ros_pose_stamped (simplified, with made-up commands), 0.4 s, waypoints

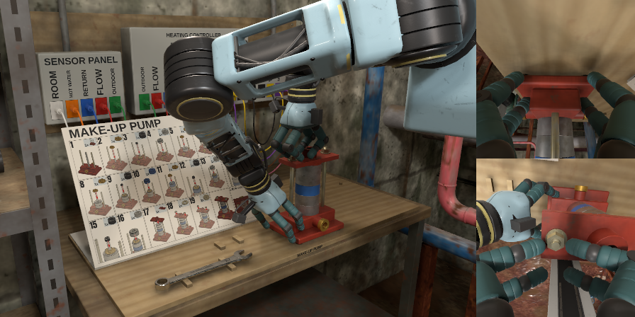R 370 -2 197, 0 0 -100, -15 -99 0, 18, tips 19 -17 109, 19 17 109, -19 17 109, -19 -17 109. L 394 15 43, -12 -53 -84, 97 -23 0, 73, tips 19 45 131, 19 -45 131, -19 -38 132, -19 37 133. Base. Camera -110 757 464, 63 -73 -28, -76 -65 0
right_pose: {position: {x: 0.3703, y: -0.0025, z: 0.1970}, orientation: {x: -0.997, y: 0.076, z: -0.001, w: 0.002}}
right_gripper: {position: 0.0185}
right_thumb: {thumb_x: 0.0186, thumb_y: -0.0174, thumb_z: 0.1094}
right_index: {index_x: 0.0186, index_y: 0.0173, index_z: 0.1087}
right_middle: {middle_x: -0.0186, middle_y: 0.0166, middle_z: 0.1091}
right_ring: {ring_x: -0.0186, ring_y: -0.0165, ring_z: 0.1092}
left_pose: {position: {x: 0.3940, y: 0.0155, z: 0.0430}, orientation: {x: 0.752, y: 0.594, z: -0.222, w: 0.177}}
left_gripper: {position: 0.0731}
left_thumb: {thumb_x: 0.0187, thumb_y: 0.0447, thumb_z: 0.1314}
left_index: {index_x: 0.0186, index_y: -0.0447, index_z: 0.1308}
left_middle: {middle_x: -0.0186, middle_y: -0.0376, middle_z: 0.1323}
left_ring: {ring_x: -0.0186, ring_y: 0.0372, ring_z: 0.1325}
base: {forward: 0.0000, left: 0.0000, turn_left: 0.000}

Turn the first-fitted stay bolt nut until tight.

right_gripper: {position: 0.0031}
right_thumb: {thumb_x: 0.0186, thumb_y: -0.0104, thumb_z: 0.1094}
right_index: {index_x: 0.0186, index_y: 0.0088, index_z: 0.1097}
right_middle: {middle_x: -0.0186, middle_y: 0.0081, middle_z: 0.1091}
right_ring: {ring_x: -0.0186, ring_y: -0.0081, ring_z: 0.1092}
left_pose: {position: {x: 0.3940, y: 0.0158, z: 0.0430}, orientation: {x: 0.752, y: 0.595, z: -0.222, w: 0.177}}
left_gripper: {position: 0.0733}
left_thumb: {thumb_x: 0.0190, thumb_y: 0.0446, thumb_z: 0.1313}
left_index: {index_x: 0.0186, index_y: -0.0450, index_z: 0.1308}
left_middle: {middle_x: -0.0186, middle_y: -0.0188, middle_z: 0.1299}
left_ring: {ring_x: -0.0186, ring_y: 0.0178, ring_z: 0.1300}
base: {forward: -0.0001, left: 0.0000, turn_left: 0.000}
